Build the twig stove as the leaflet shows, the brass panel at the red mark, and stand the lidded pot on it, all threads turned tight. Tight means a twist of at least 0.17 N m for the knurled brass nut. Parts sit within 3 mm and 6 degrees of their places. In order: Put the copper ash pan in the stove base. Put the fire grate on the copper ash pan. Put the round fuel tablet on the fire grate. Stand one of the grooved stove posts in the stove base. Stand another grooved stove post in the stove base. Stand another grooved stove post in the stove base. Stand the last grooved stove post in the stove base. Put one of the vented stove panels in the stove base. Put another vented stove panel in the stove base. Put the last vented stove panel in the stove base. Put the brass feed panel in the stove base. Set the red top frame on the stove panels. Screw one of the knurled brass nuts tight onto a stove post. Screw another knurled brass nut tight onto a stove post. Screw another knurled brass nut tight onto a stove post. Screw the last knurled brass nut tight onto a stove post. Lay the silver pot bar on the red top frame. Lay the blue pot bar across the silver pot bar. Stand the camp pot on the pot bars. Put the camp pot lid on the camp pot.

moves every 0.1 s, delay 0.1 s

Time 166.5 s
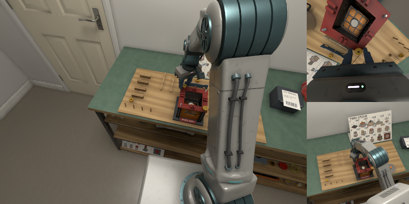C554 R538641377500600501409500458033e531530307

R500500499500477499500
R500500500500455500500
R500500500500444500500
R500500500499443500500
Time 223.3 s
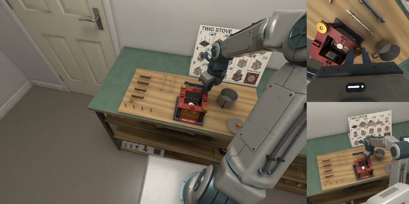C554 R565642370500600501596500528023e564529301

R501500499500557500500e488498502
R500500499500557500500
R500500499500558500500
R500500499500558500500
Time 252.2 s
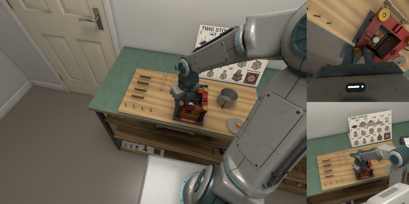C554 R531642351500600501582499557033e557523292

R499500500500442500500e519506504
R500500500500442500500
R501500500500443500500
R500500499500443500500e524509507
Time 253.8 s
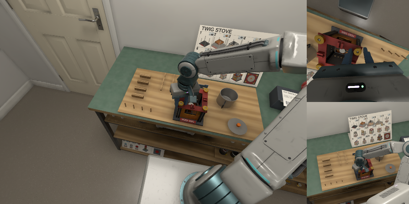C554 R531642351501600501402501482033e590541302

hold
R499501500
hold
hold
R499501500500524500500
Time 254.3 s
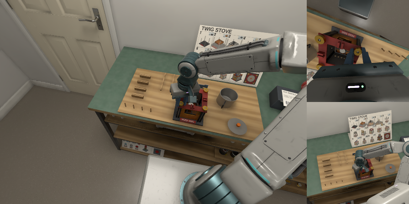C554 R531642351501600501402501482023e590541302

R499501500500547500500
R500501500500558500500e474479489
R500501500500558500500
R500501500500558500500
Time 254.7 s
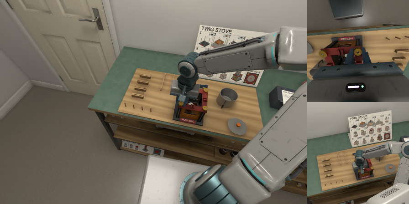C554 R531642351501600501410500544023e580533298

R500501500500558500500
R500500500500558500500
R500500500500558500500
R500500500500558499500e476490494
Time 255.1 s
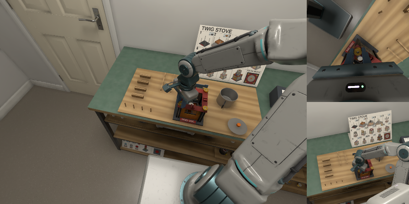C554 R531642351500600501472499596023e567527294

R500500500500557499500
R500500500500557500500
R500500500500558500500
R500500500500558500500
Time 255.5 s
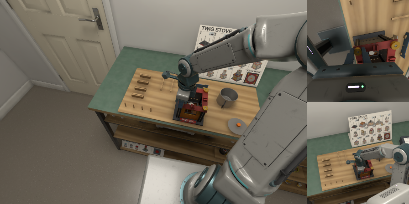C554 R531642351500600501553499585023e559524292

R500500500500557500500
R501500500500557500500
R501500501500558500500
R501500501500558500500
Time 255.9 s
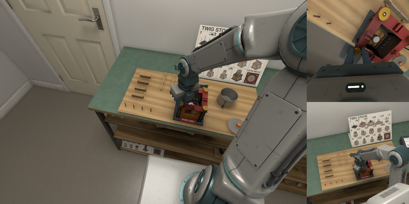C554 R531642351501600501598499518023e552522291

R501500501501557500500e492498499
R501500501501557500500
R501500501500558500500
R501500501500558500500
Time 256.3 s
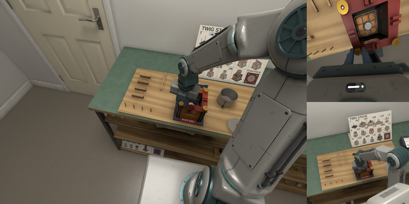C554 R531642351501600501579500439023e548522291

R501500501501558500500
R501500501501557500500
R501500501501557500500
R501500501501558500500
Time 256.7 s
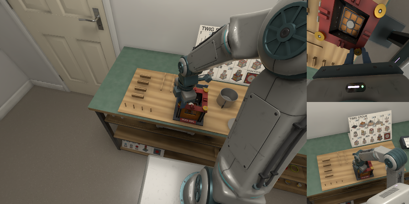C554 R531642351501600500508500400023e544521290

R501500501501558500500
R501500501501558500500
R501500501501554500510e497500498
R501500501501534500500
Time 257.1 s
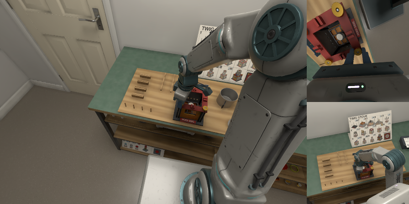C554 R531642351500600500431500427023e542521290

hold
R500500500500502499500
R500500500500496499500
R500500500500477500500
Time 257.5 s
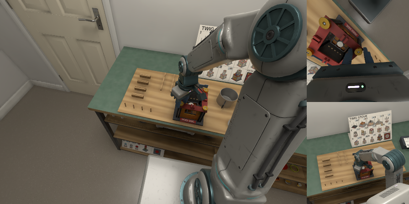C554 R531642351501600501418501443033e541521290

R500500499500456500500
R500500499500444500500
R499500500500442500500
R500500500499442500500
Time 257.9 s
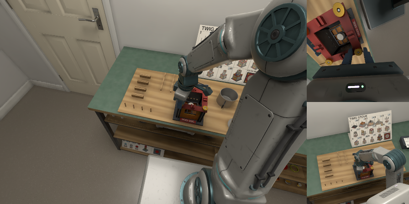C554 R531642351501600501468502405033e544521290

R501500500499443500500
R501500500500443500500
R500500500500442500500
R500500500500442499500e511501502
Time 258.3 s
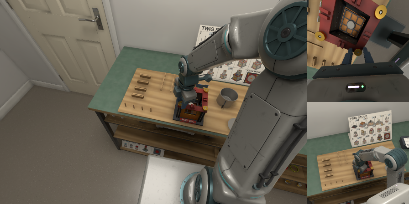C554 R531642351500600501549501413033e547521290

R500500500500443500500
R500500500500443500500
R500500500500442500500
R500500500500442500500
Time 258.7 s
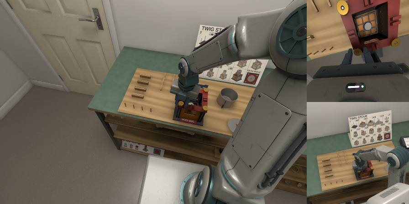C554 R531642351501600501597500478033e551522291

R500500500500443499500
R500500500500443499500
R499500500499442500500e517504504
R500500500499442500500
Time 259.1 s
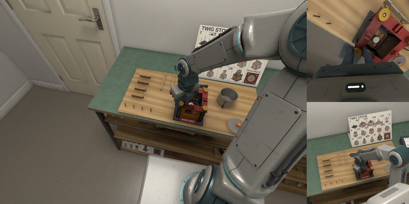C554 R531642351501600501582499557033e557523292

R501500500500443500500
R500500499500443500500
R499500499500443500500e523507505
R500500500500442500500
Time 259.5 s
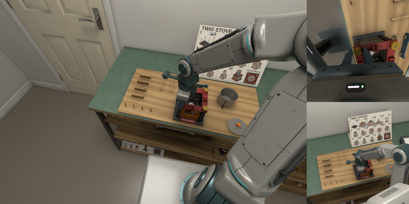C554 R531642351501600501512499599033e565526294

R500500500500442500500
R499500500500443500500
R500500500500443500500
R500500500500442500500e531518509
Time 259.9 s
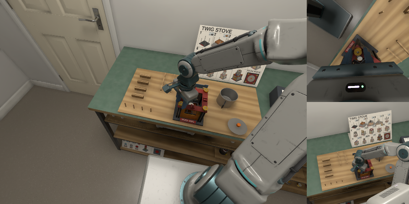C554 R531642351501600501435500576033e576531297

R500500500500446500466
R500501500500466500500
R499501500500487500500
hold
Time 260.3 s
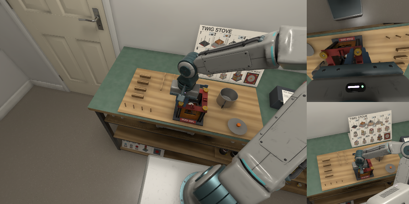C554 R531642351501600501403501524024e584536299

hold
R499501500500524500500
R500501500500547500500
R500501500500558500500
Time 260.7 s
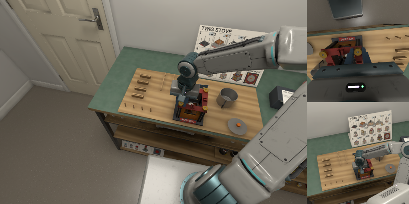C554 R531642351501600501410500543024e579533298

R500501500500559500500
R500501500500558500500
R500501500500558500500e475489494
R500501500500558500500
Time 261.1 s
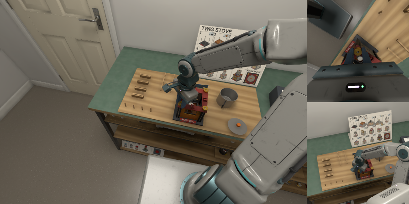C554 R531642351500600501472500596024e567527295

R500501500500558500500
R501501500500558499500
R501501500500557499500
R501501500500557500500
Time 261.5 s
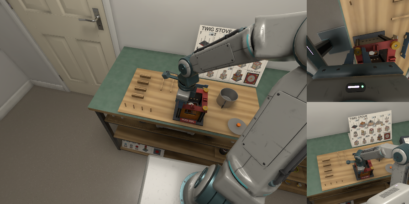C554 R531642351500600501553499585024e558524293

R501501500500558500500e487497497
R501501500500558500500
R501501500500558500500
R501501500500557500500
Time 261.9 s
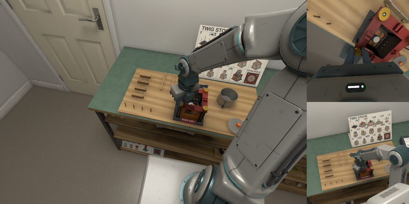C554 R531642351500600501598500518024e552522291

R501501500500558500500
R501501500500558500500
R501501500500559500500
R500500500500558500500
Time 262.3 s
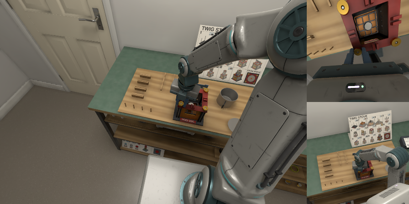C554 R531642351500600501580500440024e547522290

R500500500500559500500e494499499
R500500500501559500500
R501500501501559500500
R500500500500559500500
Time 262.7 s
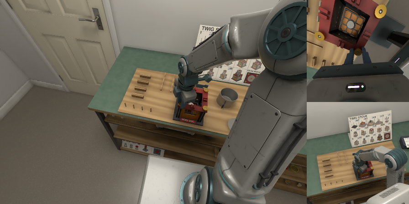C554 R531642351501600501509501400025e544521290

R500500501500559500500
R500500501501558500500
R500500501501555500500
R500500501501535500500
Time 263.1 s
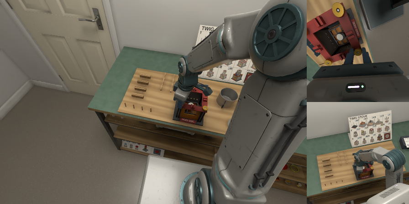C554 R531642350501600501432501426024e541521290

R501500501500515500500
R501500501500504500500
hold
R501500501500500500510
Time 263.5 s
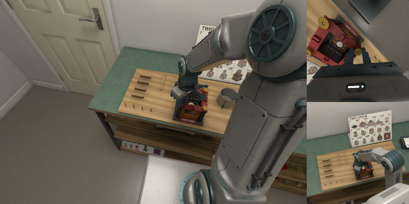C554 R531642351500600501418501442024e541521290

R501500501500500500509
hold
hold
R500499499
R499492499
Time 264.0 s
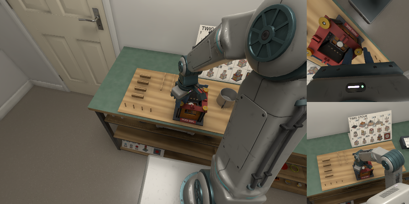C554 R531642351500600501418501442033e541521290

R499484499
R501480503500498500500
R506481509499495501500
R516488522499489501500
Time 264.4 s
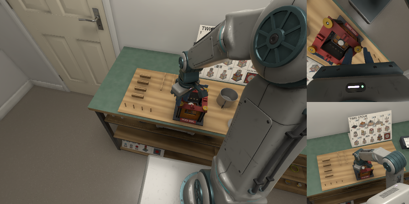C554 R531636351500600500419501441033e541520286

R525496533498483500493
R530501541498480500500e517513534
R532501544498478501493e520516537
R534501545498478502494
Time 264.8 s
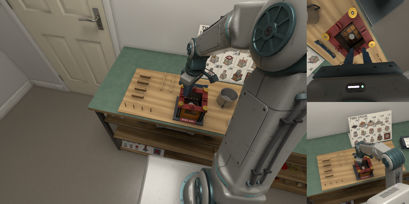C554 R542634365500600498436498423021e547524298

R533502544498478502500
R530505541498479501500
R526511536499482501500
R519527527500486501500
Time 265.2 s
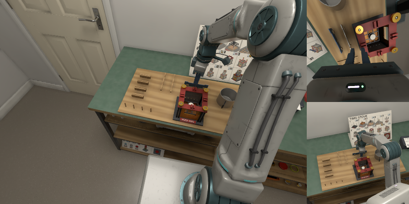C554 R555635383499600494463494407020e555534312

R513541518500491501500
R507545510500495500500
R504539505500497500500
R501528502
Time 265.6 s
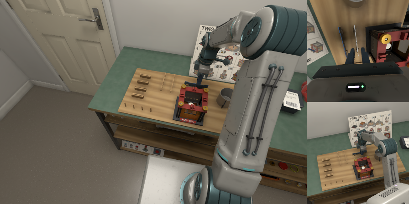C554 R560651390498600493475493404020e558543323

R501518500
R500509500
hold
hold
